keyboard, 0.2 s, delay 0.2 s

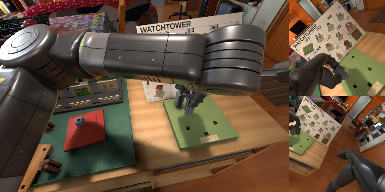R 470 114 101, 0 100 0, -5 0 100, 96, tips 15 -12 123, 21 106 124, 4 106 125, -13 107 122, -28 104 102. L 126 288 238, 2 100 1, -9 1 -100, 19, tips 14 -29 124, 24 -63 125, 6 -63 125, -10 -42 56, -22 -42 51. Base. Camera 420, -5 74 67, 100 6 0

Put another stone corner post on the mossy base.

L> d34 f8 s8 q5 x15
